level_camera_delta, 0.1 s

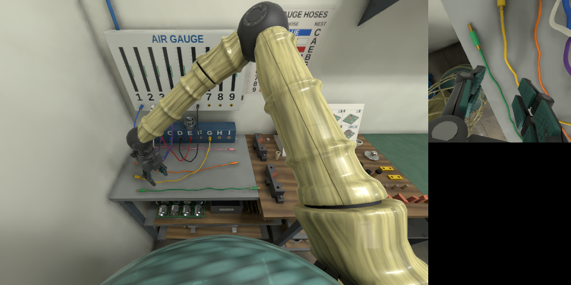R -263 604 399, 0 100 -1, 60 1 80, 54. Base. Camera 1563, 0 70 72, 100 0 0

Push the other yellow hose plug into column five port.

R447504503501483501500 B500500500
